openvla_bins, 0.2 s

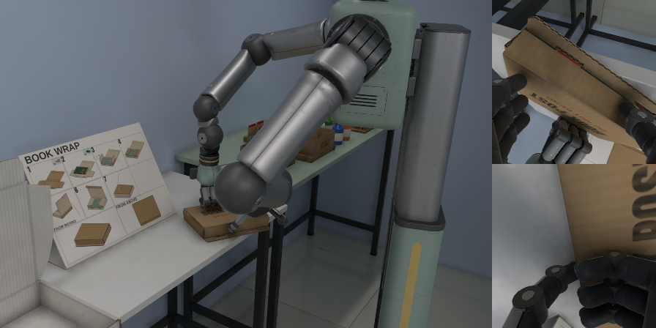R -121 130 1639, -7 92 39, 40 39 -83, 0, tips 0 0 145, 23 11 109, 0 11 108, -23 11 108. L -6 151 1532, -36 45 82, -60 56 -57, 95, tips 0 57 145, 23 -56 147, 0 -56 147, -23 -55 147. Base. Camera 704, 4 -94 -34

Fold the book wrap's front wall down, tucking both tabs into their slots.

128 127 129 128 128 128 0 128 128 128 128 128 128 128 128 128 128 128 128 129 131 128 124 123 134 160 128 128 128 128 128 128 128 128 128 128 128 128 128 128 128
